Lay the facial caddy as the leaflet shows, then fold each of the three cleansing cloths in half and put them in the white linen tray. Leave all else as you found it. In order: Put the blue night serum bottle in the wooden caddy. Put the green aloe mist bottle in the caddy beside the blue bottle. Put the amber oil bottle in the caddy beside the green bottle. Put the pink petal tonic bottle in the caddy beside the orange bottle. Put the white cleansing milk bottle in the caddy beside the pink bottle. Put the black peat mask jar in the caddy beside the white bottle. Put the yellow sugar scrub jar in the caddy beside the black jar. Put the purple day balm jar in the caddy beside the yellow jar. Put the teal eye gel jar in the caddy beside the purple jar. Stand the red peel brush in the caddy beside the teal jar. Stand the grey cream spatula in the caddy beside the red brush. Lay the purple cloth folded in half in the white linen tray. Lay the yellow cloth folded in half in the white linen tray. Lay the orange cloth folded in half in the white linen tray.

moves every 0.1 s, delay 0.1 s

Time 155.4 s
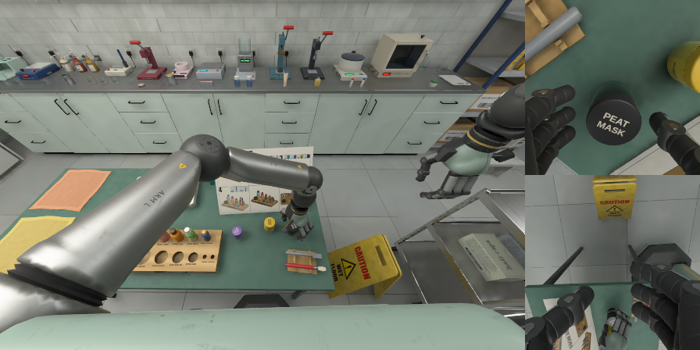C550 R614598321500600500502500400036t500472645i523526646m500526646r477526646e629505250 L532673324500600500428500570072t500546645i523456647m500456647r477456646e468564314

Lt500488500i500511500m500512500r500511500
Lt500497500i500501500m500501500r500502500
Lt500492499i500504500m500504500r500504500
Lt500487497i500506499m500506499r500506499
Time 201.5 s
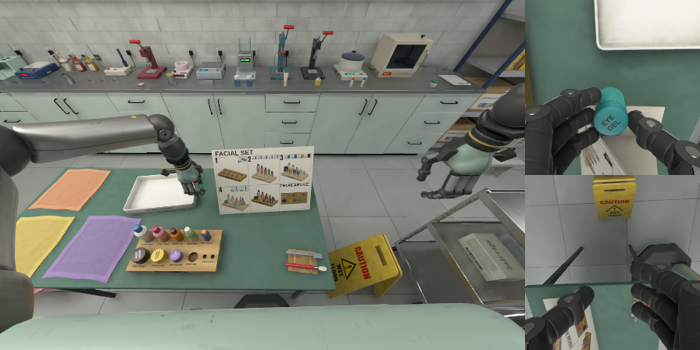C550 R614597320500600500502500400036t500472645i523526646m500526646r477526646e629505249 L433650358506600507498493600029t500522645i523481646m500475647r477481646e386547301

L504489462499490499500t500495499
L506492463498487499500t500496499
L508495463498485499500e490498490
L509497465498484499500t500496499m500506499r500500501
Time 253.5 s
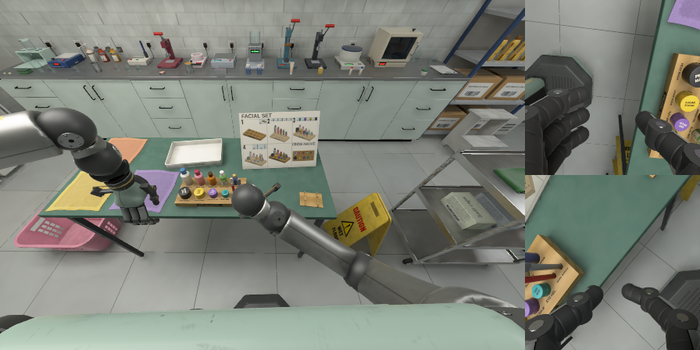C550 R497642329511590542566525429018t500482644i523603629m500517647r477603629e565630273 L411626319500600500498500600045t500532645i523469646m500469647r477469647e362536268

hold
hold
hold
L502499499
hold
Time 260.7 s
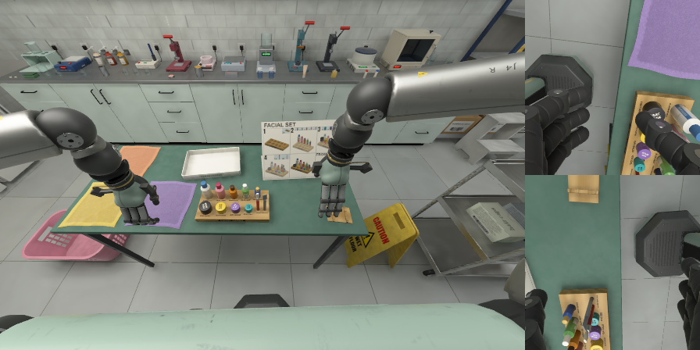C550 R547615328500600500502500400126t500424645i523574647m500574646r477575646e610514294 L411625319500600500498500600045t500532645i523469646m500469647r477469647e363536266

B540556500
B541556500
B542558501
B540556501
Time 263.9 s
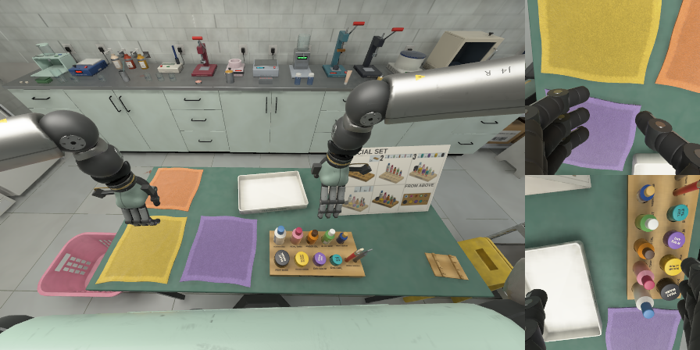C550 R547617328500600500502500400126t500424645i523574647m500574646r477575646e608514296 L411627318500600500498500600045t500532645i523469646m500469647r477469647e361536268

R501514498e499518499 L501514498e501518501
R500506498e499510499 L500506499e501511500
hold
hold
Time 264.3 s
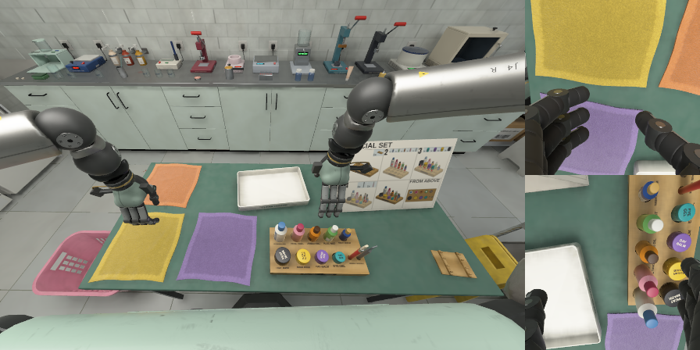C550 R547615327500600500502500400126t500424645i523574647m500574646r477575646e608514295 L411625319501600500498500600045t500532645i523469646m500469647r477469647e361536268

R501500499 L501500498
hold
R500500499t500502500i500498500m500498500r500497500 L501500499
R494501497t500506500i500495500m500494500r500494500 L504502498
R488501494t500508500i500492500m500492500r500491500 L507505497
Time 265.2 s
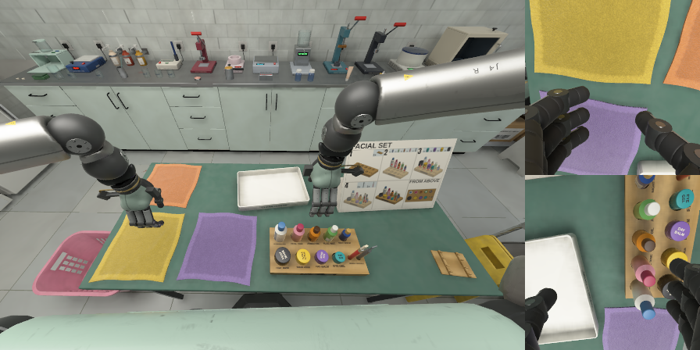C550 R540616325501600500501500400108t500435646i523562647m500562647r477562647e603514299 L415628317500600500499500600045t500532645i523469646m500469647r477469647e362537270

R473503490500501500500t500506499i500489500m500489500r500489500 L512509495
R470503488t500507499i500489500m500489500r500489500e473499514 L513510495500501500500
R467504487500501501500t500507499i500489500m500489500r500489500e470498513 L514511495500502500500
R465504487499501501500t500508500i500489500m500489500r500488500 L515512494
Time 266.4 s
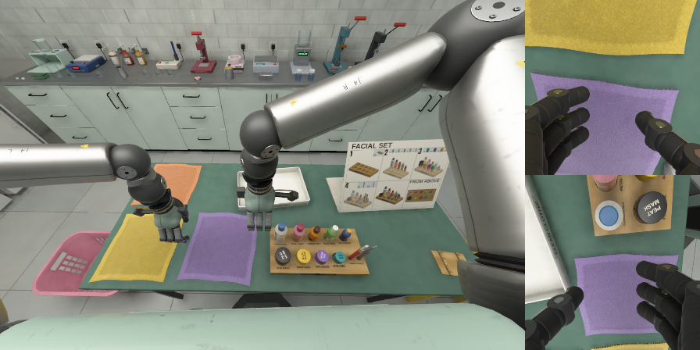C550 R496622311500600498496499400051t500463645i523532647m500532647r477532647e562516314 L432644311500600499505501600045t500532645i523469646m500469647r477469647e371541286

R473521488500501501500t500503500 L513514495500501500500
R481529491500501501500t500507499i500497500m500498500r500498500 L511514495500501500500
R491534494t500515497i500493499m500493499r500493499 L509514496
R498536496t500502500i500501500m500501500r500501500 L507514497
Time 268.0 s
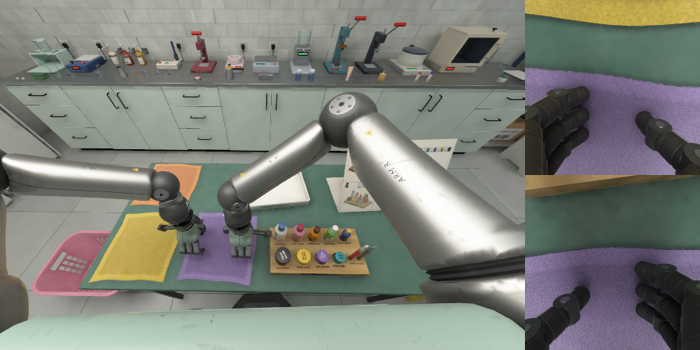C550 R483666304500600498493498400045t500468645i523530647m500531647r477530646e539547320 L440666308500600498507502600045t500532645i523469646m500469647r477469647e380553296

L501501499
L501500499
R501501499
hold
Li500501500
R501502499 L501501499
R501503499t500501500i500499500m500498500r500499500 L501502499t500498500m500502500r500502500
Rt500503500i500498500 Lt500496499i500502500
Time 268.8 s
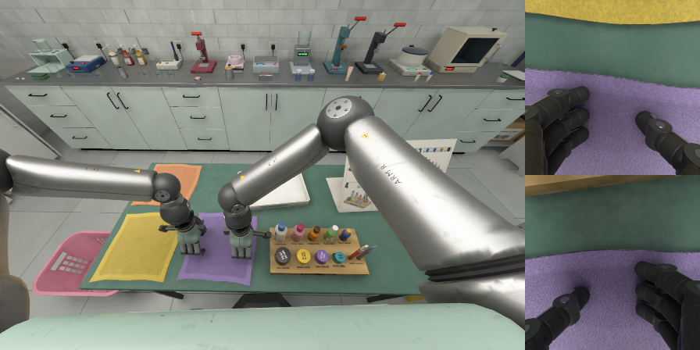C550 R483667304500600498493498400045t500468645i523530646m500531646r477530646e538548320 L440667308500600498506502600045t500532645i523469646m500469647r477469647e380553296

Rt500512497i500494499m500494499r500494499 Lt500488497i500506499m500506499r500506499
Rt500520494i500490498m500490498r500490498 Lt500481495i500509498m500510498r500510498
Rt500524492i500487497m500487497r500488497 Lt500477492i500512497m500513497r500513497
Rt500520493i500486497m500487497r500487497 Lt500480493i500512497m500513497r500513497
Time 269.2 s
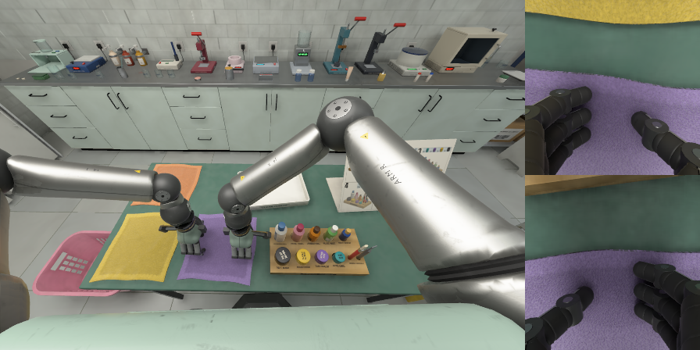C550 R483667304500600498494498400034t500476643i523528646m500528646r477527646e538548320 L440667308500600498507502600034t500525643i523473646m500473646r477473646e380554297

Rt500509498i500490499m500490499r500491499 Lt500490498i500508499m500508499r500508499
Rt500500502i500495500m500495500r500496501 Lt500500502i500504500m500503500r500503500
Rt500496504i500498501m500498501 Lt500504503i500501501m500500501r500500501
Rt500491504i500502501m500502501r500503501 Lt500509505i500497502m500497502r500497502
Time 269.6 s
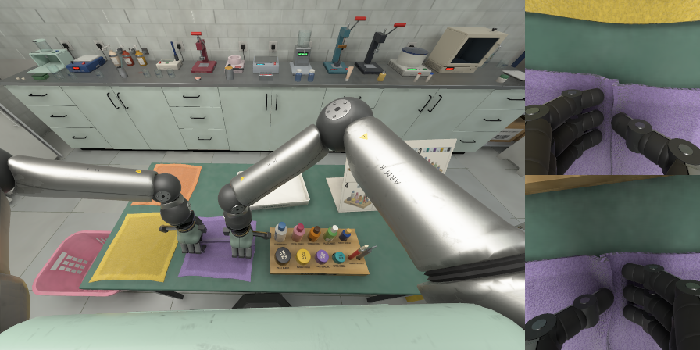C550 R483668304500600498494498400009t500491638i523518644m500518644r477517644e538548320 L440667308500600498507502600007t500509639i523483644m500484644r477484644e380554296

Rt500487505i500505502m500505502r500506502 Lt500513505i500494502m500494502r500494502
Rt500486504i500506502m500506502r500507502 Lt500513504i500494502m500493502r500493502
Rt500487504i500506502r500507502 Lt500512503i500494502m500493502r500493502
Rt500489503m500505502r500506502 Lt500511502i500494501m500493501r500494501
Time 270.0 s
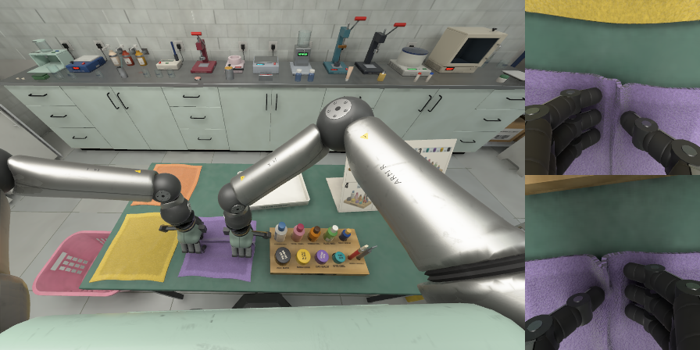C550 R483667304500600498493498400023t500480643i523520646m500521646r477520645e538548320 L440667308500600498507502600022t500519644i523480646m500480646r477480646e380553296

R501502499500500500500t500490502i500505502m500505501r500506502 Lt500510502i500495501m500494501r500494501
Ri500506502m500506502r500506502 Li500495501
Rt500497501i500502501m500502501r500502501 Lt500500501i500499500m500500501r500499500
Rt500502500i500500501m500499500r500500501 Lt500491498i500504499m500505499r500504499
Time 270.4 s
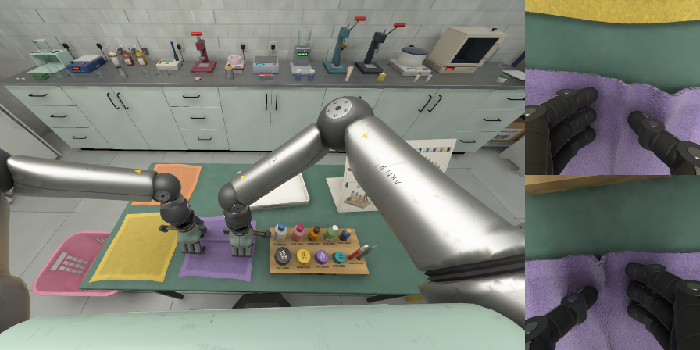C550 R483667305500600498493498400028t500476644i523521646m500522646r477521646e538548320 L440667308500600499507501600031t500525645i523477646m500476646r477476646e380553296

Rt500508498i500497499m500497499r500497499 Lt500484495i500508498m500509498r500509498
Rt500512497i500495499m500495499r500495499 Lt500479492i500511497m500511497r500511497
Rt500519493i500491497m500491497r500491497 Lt500479491i500512497m500512497r500512497
Rt500521491i500489497m500489497r500489497 Lt500487495r500509498
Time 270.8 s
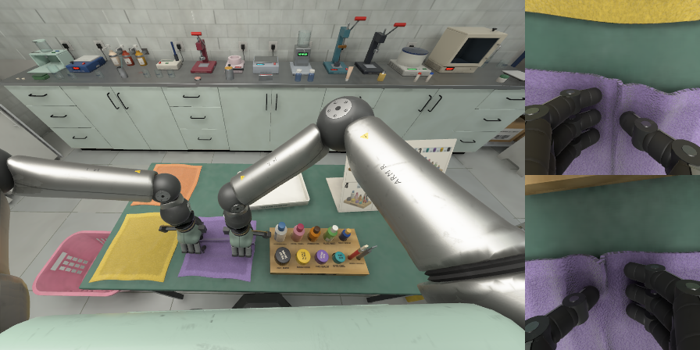C550 R483667305500600498494498400023t500480644i523520646m500520646r477520646e538548320 L440667308500600498507502600013t500513641i523482645m500483645r477483645e380554296

Rt500518492i500488497m500488497r500489497 Li500507499m500508498r500507499
R502501501t500511496r500491498 Lt500496500i500504500m500507499r500504500
Rt500509497i500492499m500489498r500493499
Rt500508497i500494499 Lm500508498r500503500
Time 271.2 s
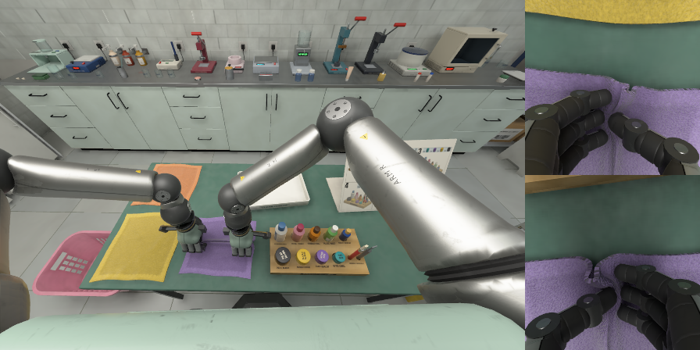C550 R483668304500600498494498400002t500495638i523510643m500515645r477510643e538548320 L440667308500600498507502600003t500505639i523490643m500485645r477490644e380554296

Rt500510496i500494499m500488497r500494499 Lt500493497i500504499m500510497r500505499
Rt500511495i500493498m500487496r500494498 Lt500491497i500505499m500511497r500506499
Rm500486496r500493498 Lt500489495i500506499m500512496r500507498
Rt500513493i500492497m500485495r500493497 Lt500487493i500507498m500514495r500508497
Rr500493497 Lt500486493i500507498m500515495r500509497
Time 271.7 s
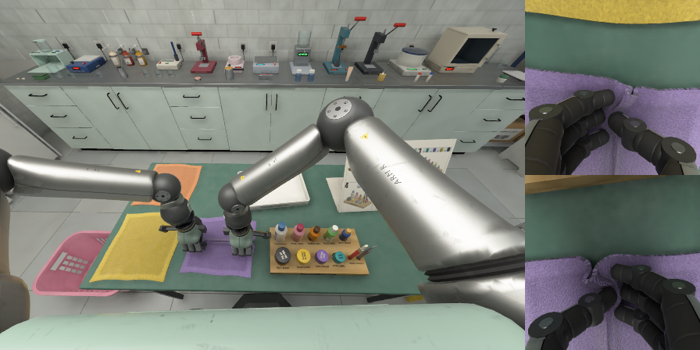C550 R483667304500600498494498400002t500495640i523507644m500515646r477507644e539548320 L440667308500600498507502600002t500505640i523494644m500486646r477491645e380554297

Rt500514493r500493497 Lt500485492
Lm500516494
Rm500484495 Lr500509496
Lt500485492i500503499m500517494
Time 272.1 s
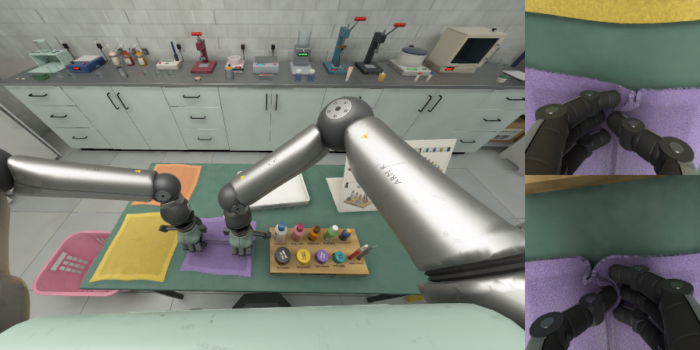C550 R483667304500600498494498400001t500496640i523505644m500515646r477506644e538548320 L440667308500600498507502600001t500504641i523499642m500485647r477493645e380553297

Rt500514492i500493497r500493497
Lr500509496
Lt500485491i500503499r500510496
Ri500494498 Lm500518493
hold
R502499500r500493497 L500498500t500484491
R502495500t500515492 L500494500
R502492500m500483494 L500491499
R502488499i500496498r500493497 L501488499i500503499m500517494r500508497
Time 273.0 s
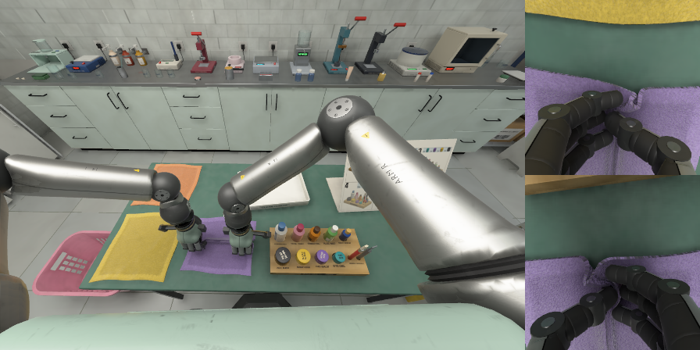C550 R483666304500600498493498400001t500496640i523502643m500515647r477505643e539547320 L440666308500600498507502600000t500500639i523500642m500487647r477496644e380553296

R502484498t500513493i500497499m500482493 L501485499
R501482499m500484493r500494498 L501482499
R501482499 L501481499t500487492m500518493e500487499
R501481500t500512493i500498500m500483493r500495499 L500480499i500502500r500505498
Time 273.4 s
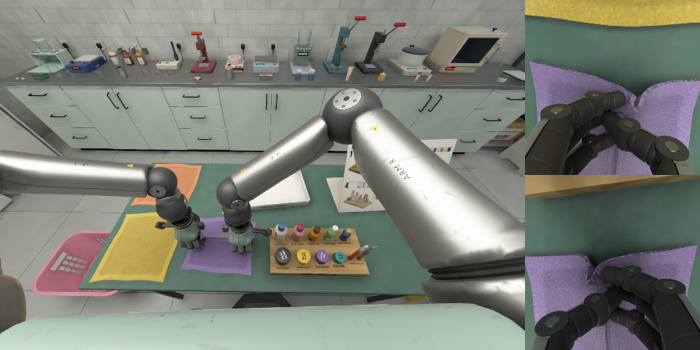C550 R483660304500600498493498400000t500500639i523498641m500512647r477501642e540543320 L440660308500600498507502600000t500500640i523503641m500488647r477499643e379549295

R501480500 L500480499t500486492
R501479500m500482493r500495498 L501480500r500505498
R502479500t500513492i500498499r500495498e504484498 L501479501m500518492r500506497
R502479502e505484498 L501479502t500485491i500502499m500519492
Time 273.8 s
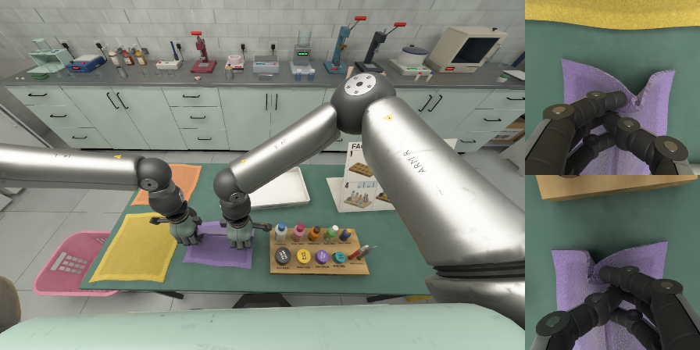C550 R483652305500600498493498400000t500500640i523497642m500512647r477500643e542537319 L440651308500600498507502600000t500500640i523504642m500488648r477500643e378544293

R501480503m500482493r500495498e505486498 L500480503
R501480504 L501480504r500506497
R501482504 L501481504
R501483504t500514491i500499500m500482492r500494497 L500483504
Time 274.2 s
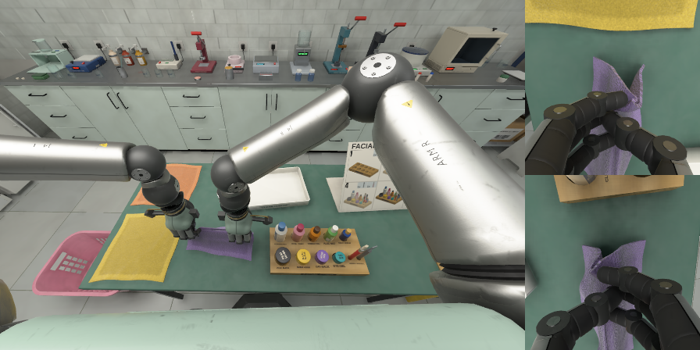C550 R483643306500600498493498400000t500500640i523495641m500512648r477500643e544531318 L440642310500600498507502600000t500499641i523504641m500488648r477500643e377539292

R501486504 L500486504t500485490
R501488504 L501487504r500506497
R501490503 L501490504
R501492502 L501492503
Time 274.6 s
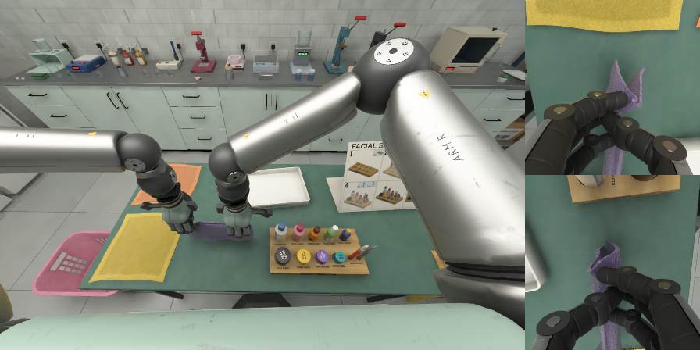C550 R483637308500600498494498400000t500500640i523495641m500511648r477499643e546527318 L440636312500600498507502600000t500499641i523505641m500488648r477500643e377536290

R502496501
hold
Rm500481492r500495498
R501499499
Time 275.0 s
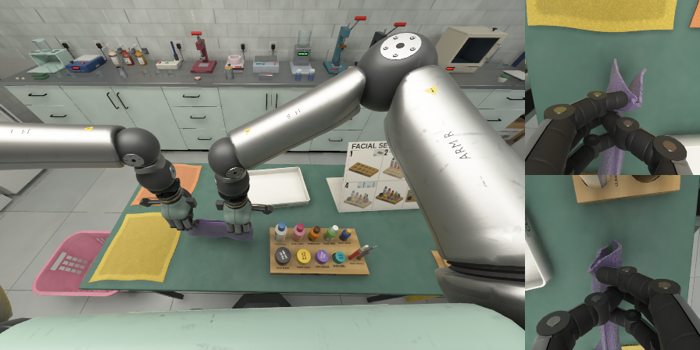C550 R483635309500600498493498400000t500500640i523495641m500511648r477499643e547526317 L440634313500600498507502600000t500499641i523505641m500488648r477500643e377535290

hold
Rt500515491
hold
Ri500499500
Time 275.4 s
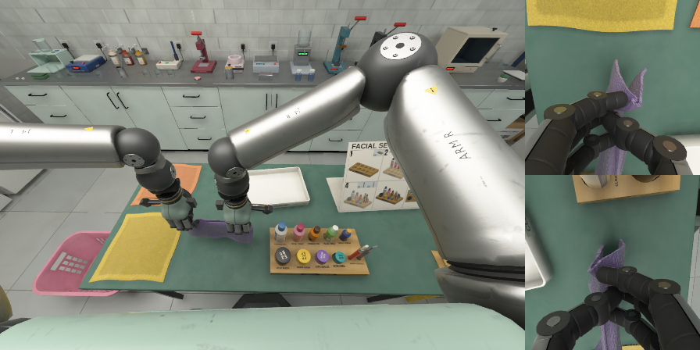C550 R483635309500600498493498400000t500500640i523495641m500511648r477499643e547525317 L440634313500600498507502600000t500499641i523505641m500488648r477500643e377535290

Rr500494497
hold
Rt500515490m500480492
Ri500499500
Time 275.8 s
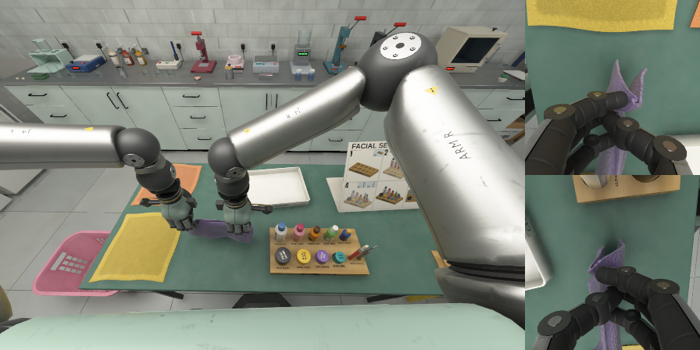C550 R483635309500600498493498400000t500500641i523494641m500511648r477499643e547525317 L440634313500600498507502600000t500499641i523505641m500488648r477500643e377535290

hold
Rt500516490r500494497
hold
Rm500480491
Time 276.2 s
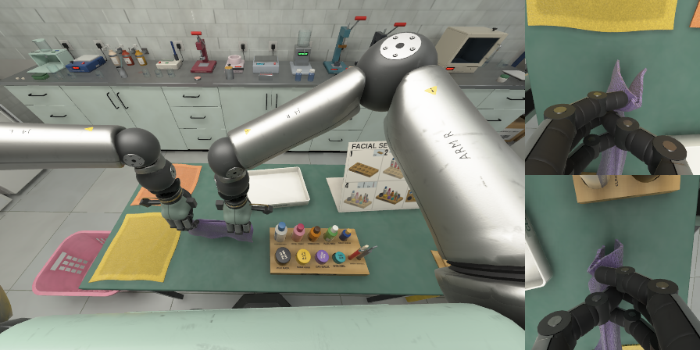C550 R483635309500600498493498400000t500500641i523493641m500511648r477499643e547525317 L440634313500600498507502600000t500499641i523505641m500488648r477500643e377535290

hold
hold
Rr500493497
hold
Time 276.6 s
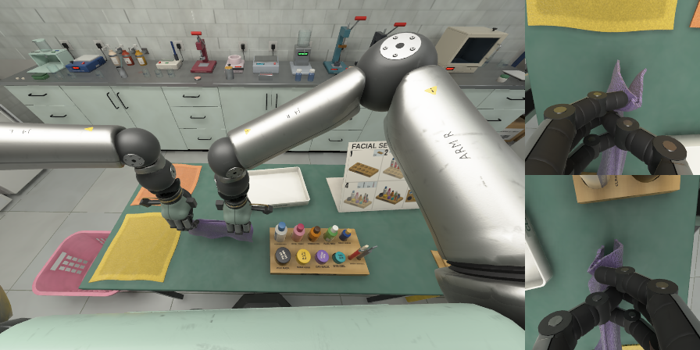C550 R483635309500600498493498400000t500500641i523493641m500511649r477499643e547525317 L440634313500600498507502600000t500499641i523505641m500488648r477500643e377535290

R503499502i500499500 L502498502
R505497507 L504496507
R507496511 L506496511e508494507
R508495514 L507495513
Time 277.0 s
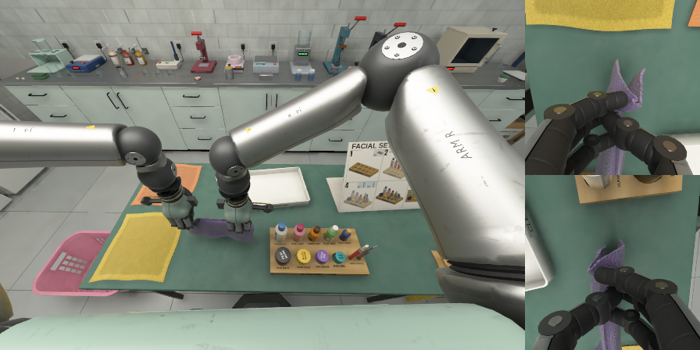C550 R483634311500600498494498400000t500500641i523493641m500511649r477498644e548525317 L441633314500600498507502600000t500499641i523505641m500488648r477500643e378534291

R509495516 L508495515
R511494517 L509494517
R513494519 L512494519
R517494520500499500500e514494499 L516494520500499500500
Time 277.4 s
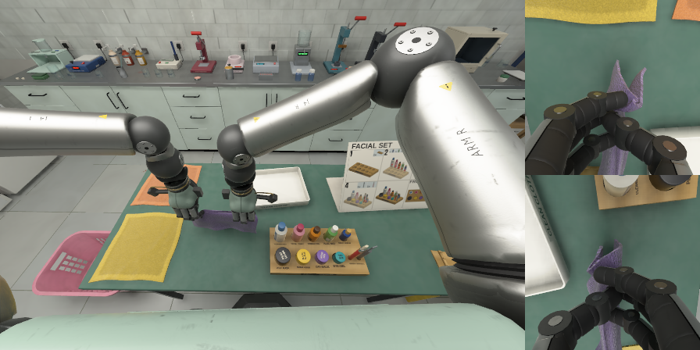C550 R487632319500600498493498400000t500500641i523492641m500511649r477498644e553523317 L445631322500600498507502600000t500499641i523505641m500488648r477500643e384531296

R522495519500498500500e516493498 L521494518500498500500
R526495518501498500500 L526495515500497500500
R529497514501497500500 L529496510501497500500
R531497510500497500500 L531498506501497500500
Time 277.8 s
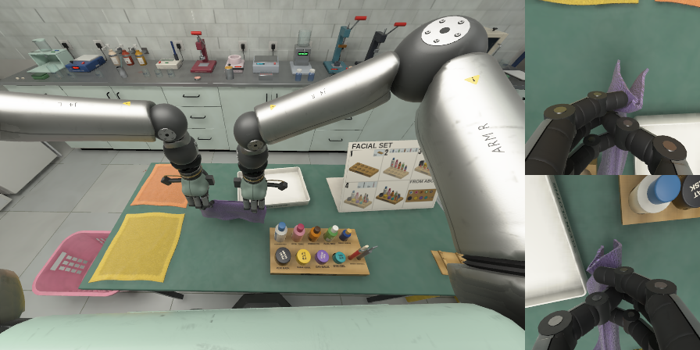C550 R495630326500600498496498400000t500500641i523492641m500511649r477498644e559521316 L453629329500600498504502600000t500499641i523505641m500488648r477500643e391530301

R532499506500497500500 L532499502500496500500
R532500504500497500500 L532500499500496500500e527499515
R532500504500496499500 L532500498500496500500e530491513
R532500504500496499500 L532500499500496500500e530488511
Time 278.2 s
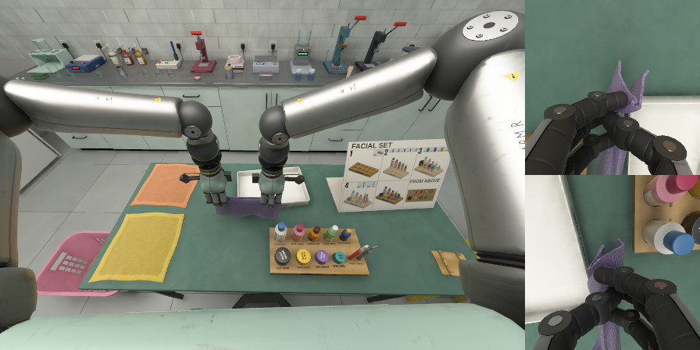C550 R508630330500600498501498400000t500500641i523492641m500511649r477498643e571520315 L466629331500600498499502600000t500499641i523505641m500488648r477500643e401530308

R531500503500497500500 L531500498500496500500
R531500503500497500500 L531500498500497500500
R529500503500497500500 L529500499501497500500
R527500503e518497493 L526500498501497500500
